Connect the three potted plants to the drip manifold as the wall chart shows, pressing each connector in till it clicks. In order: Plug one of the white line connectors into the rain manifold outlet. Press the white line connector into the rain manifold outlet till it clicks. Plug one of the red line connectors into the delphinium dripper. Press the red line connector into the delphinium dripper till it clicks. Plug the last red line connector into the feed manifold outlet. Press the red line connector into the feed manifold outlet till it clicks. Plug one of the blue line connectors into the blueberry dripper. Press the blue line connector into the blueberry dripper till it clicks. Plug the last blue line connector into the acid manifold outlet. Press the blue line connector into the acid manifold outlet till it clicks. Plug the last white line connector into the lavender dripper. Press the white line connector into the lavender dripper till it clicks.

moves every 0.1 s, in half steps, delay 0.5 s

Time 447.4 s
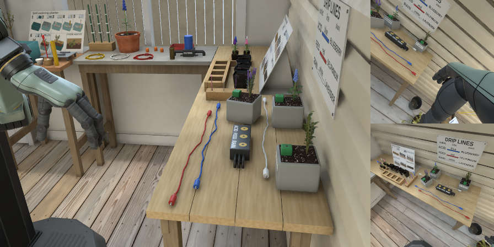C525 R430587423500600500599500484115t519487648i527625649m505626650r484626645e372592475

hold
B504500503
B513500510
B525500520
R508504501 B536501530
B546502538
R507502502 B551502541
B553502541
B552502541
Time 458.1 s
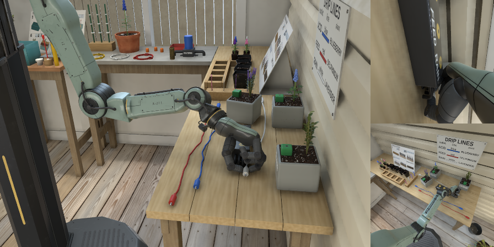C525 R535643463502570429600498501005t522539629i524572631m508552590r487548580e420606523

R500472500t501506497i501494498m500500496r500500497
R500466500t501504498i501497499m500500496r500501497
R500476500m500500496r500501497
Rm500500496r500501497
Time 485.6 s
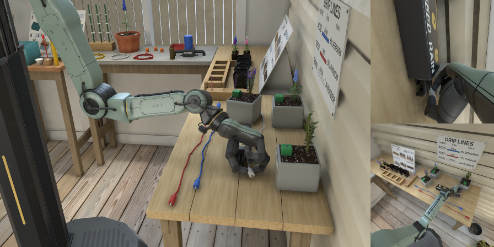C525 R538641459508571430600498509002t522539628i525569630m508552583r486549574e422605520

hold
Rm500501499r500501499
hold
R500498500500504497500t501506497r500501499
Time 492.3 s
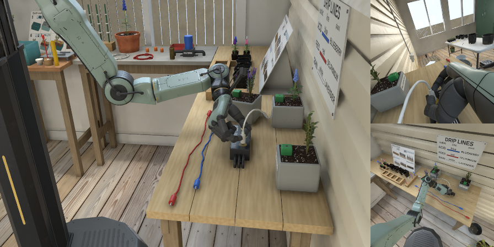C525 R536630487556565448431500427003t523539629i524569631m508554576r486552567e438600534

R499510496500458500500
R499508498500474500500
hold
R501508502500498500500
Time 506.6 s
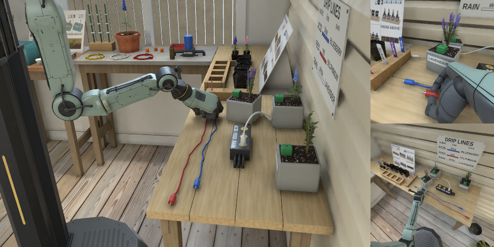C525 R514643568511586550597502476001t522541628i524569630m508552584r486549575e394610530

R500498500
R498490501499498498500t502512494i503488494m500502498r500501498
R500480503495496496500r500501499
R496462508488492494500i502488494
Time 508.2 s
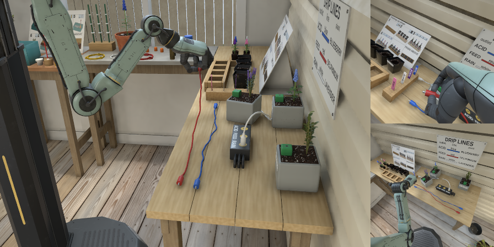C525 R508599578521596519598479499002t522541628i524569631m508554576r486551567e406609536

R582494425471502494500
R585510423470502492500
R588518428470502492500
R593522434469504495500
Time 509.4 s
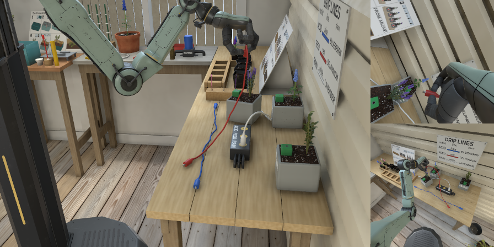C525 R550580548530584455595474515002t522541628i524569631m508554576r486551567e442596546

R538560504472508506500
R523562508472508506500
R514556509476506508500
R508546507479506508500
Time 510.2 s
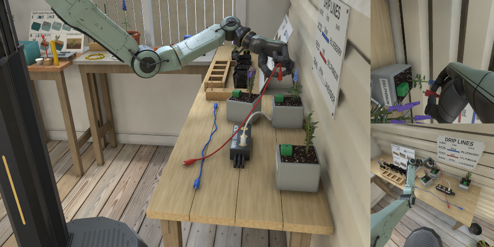C525 R577600543515560421599489510002t522541628i524569631m508554576r486551567e458583553

hold
R500500500
hold
R500508500496500501500
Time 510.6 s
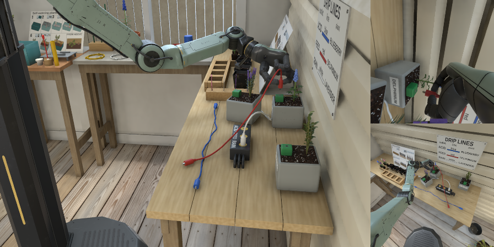C525 R577606543510552415600494508002t522541628i524569631m508554576r486551567e461579556

R498516501492500499500
R498516501492500499500
R498514501493500500500
R501510502
R500510500
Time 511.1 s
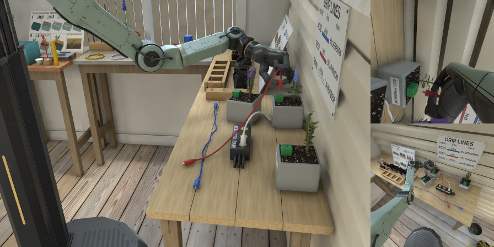C525 R577606543510552415600494508002t522541628i524569631m508554576r486551567e461579556

R500510500
R500512500
R500512500500494500500
R497512500500490500500
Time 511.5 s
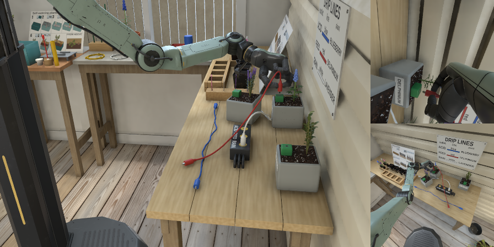C525 R577609543510547412600494508002t522541628i524569631m508554576r486551567e461579557

R497514500501484502500
R499514498501480502500
R498514497500478500500
R498514497498480501500
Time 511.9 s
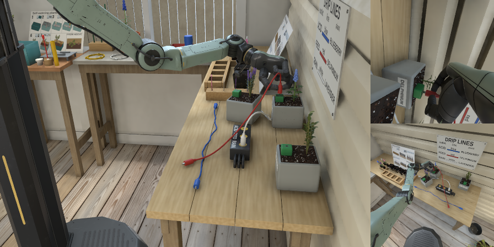C525 R577611543510547412600494508002t522541628i524569631m508554576r486551567e462578558

R498512497500486503500
hold
hold
R499504498
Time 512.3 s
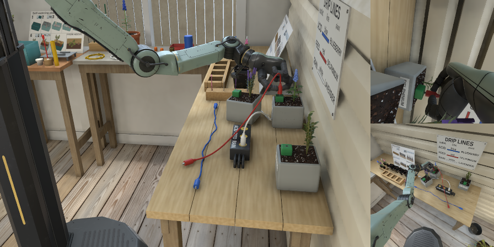C525 R577612544520547414598494519002t521541628i524569631m508554576r486551567e456584555

R498500497500500500500t502509496i502491495
R499498498t501503499i501497499
Rt499500500i500501500
Rt499499500
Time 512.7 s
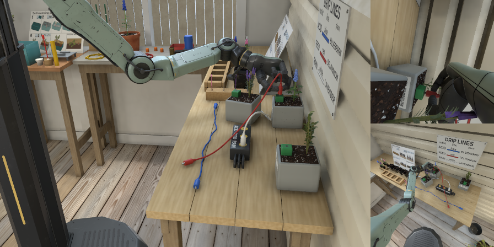C525 R578612544528547416596494528002t521541628i524569631m508554576r486551567e453588552

hold
R499500498t500499500i500501500
Rt500497500i499503500
Rt500496500i499504500
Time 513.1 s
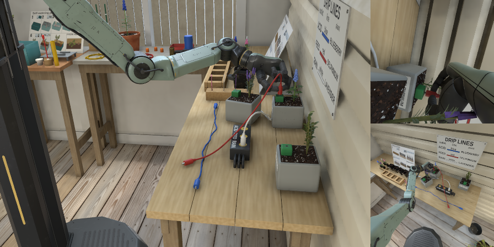C525 R578612544527547416596494528002t521541628i525569631m508554576r486551567e453588552

Rt500496499i499504500
Rt500496499i499504500
hold
hold
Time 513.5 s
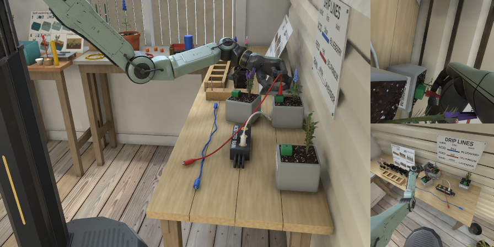C525 R578612544527547416596494528004t521539629i524570631m508554576r486551567e453588552

hold
Ri500502501
Rt500499500
R499500498
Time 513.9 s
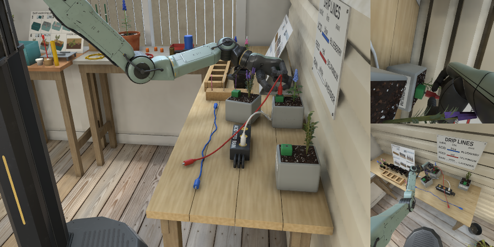C525 R578612544527547416596494528008t521536628i524573630m508554576r486551567e453588552

R500498493i500501501
R501496487t501499501i500500501m499498514r501497512
Rt501503501i500496500
Rr500498510
Rt500503501i501495500m500501503
Rt500503500i501495500
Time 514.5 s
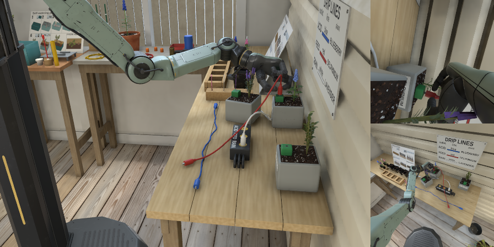C525 R578612543527547416596494528010t521535627i524575630m508554576r486551567e453588552

Rt500498500i500498500
Rt501506497i501493496m500500499r500500499
Rt502515492i503485491m500500496r500500496
Rt503523488i505480487
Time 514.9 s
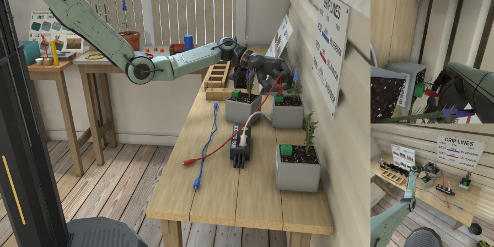C525 R578611542527547416596494528005t522538628i524572630m508552589r487548579e453588551

Rt502521489m500500496r500500496
Rt502522489i503479487m500500496r500500497
Rm500500496r500500497
Rm500500496r500501497
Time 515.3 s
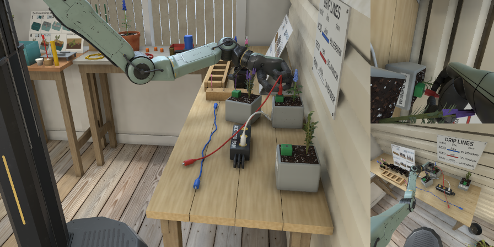C525 R578611542527547416596494528003t523539628i525569630m508552589r486548579e453588551

Rm500500496r500501497
hold
R499504498i504478486m500500497r500501497
R497510500
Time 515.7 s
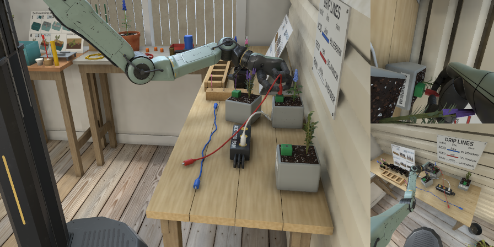C525 R578612542527547416596494528000t522541627i525569630m508552583r486548574e453588551

R498514501500502500500m500501498r500501498
R498516501498506501500
R497516500500514503500m500501499r500502499
R500516500500522503500
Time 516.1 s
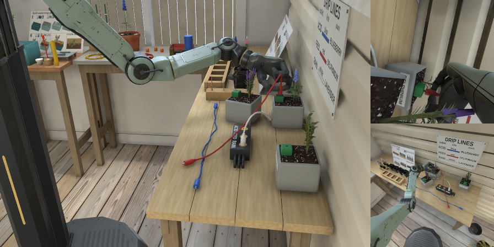C525 R578611542527547416596494528000t522541628i525569630m508552579r486549571e453588551

R499516498500524503500
R499516498500520503500
R500518497500504503500
R499518496498486504500
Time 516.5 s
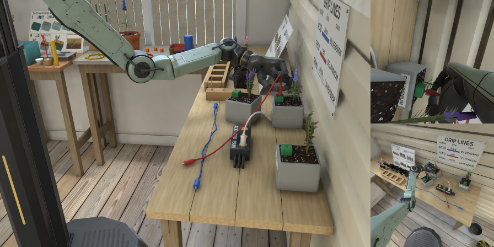C525 R578612542525547415597493525001t521542627i524569630m508553576r486550568e453587552

R498520497498476504500
R499520498498474504500
R500520500498492504500
R500522500498516504500
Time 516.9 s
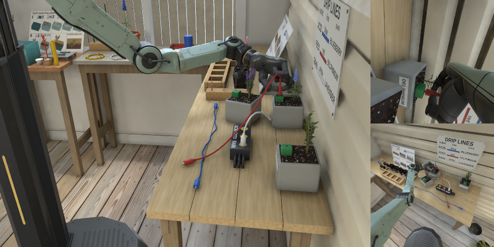C525 R577612542513547413599493511001t521541628i524569630m508554576r486552568e460580556

R500524500499526506500
R500524497499526506500
R501524494498518504500
hold
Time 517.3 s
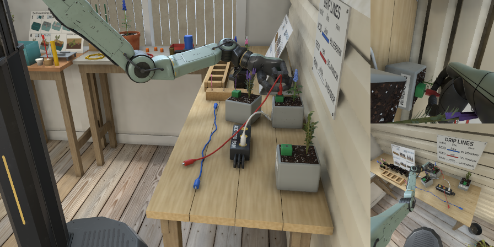C525 R578612542526547416596492526001t521542627i524569630m508554576r486552568e454587552

hold
hold
R501526494499500506500
R501526494500490507500
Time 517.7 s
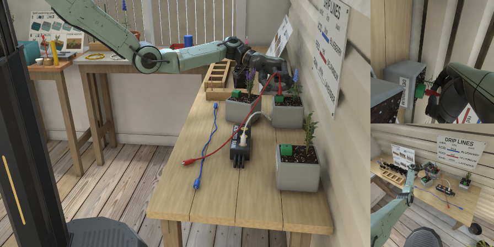C525 R577612543513547413599492510001t521541628i524569630m508554576r486552568e460581556

R500526493499480508500
R499528496498476507500
R500528497498478507500
R500526497498496507500
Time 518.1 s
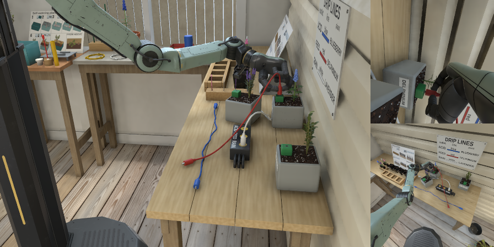C525 R577612543512547413599491509001t521541628i524569630m508554576r486552568e461579557

R502526499496516505500
R502526499496526505500
R502524496498524507500
R502524493498506507500
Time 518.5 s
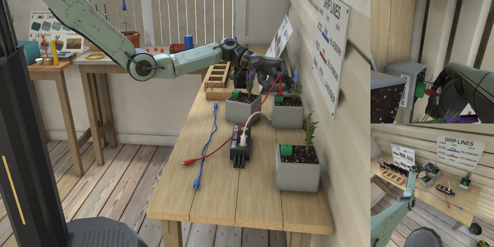C525 R578612542525548416597491524001t521541627i524569630m508554576r486552568e455586553

R502524493498486507500
R501524494499478508500
R501524494498478507500
R500524497498486507500
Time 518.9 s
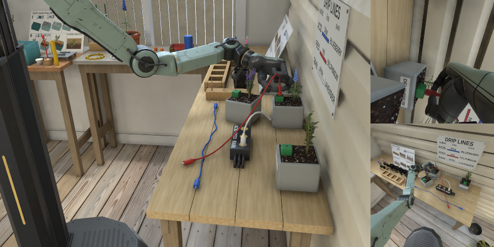C525 R577612543517548414599491514001t522541628i524568630m508554576r486552568e457583555

hold
hold
hold
R500524500498506507500
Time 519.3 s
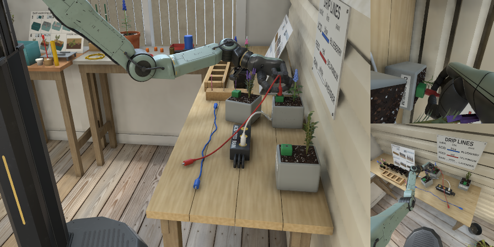C525 R578613542525548416597491524001t522541628i524569630m508554576r486552568e455586553

R501526502498514507500
R501526502495520506500
R501528502495522506500
R502530499498524507500
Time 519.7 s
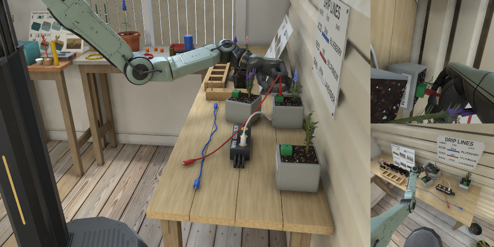C525 R578613542528548417596491528001t522541627i524569630m508554576r486552568e452588551

R502530496499524508500
R502530493499518508500
R502530493497512510500
hold
